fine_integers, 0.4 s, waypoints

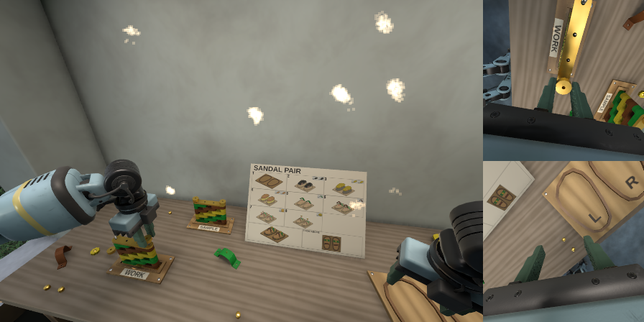R 425 -299 180, 23 -13 -96, -52 -86 -1, 66. L 472 343 145, 2 0 -100, 100 -1 2, 25. Base. Camera 193 15 550, 89 15 -43, 16 -99 0
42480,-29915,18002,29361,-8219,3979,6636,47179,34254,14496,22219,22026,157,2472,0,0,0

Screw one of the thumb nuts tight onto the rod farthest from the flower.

42489,-29920,17998,29361,-8219,3979,6636,47179,34266,13778,22226,22035,152,6,-15,1,0
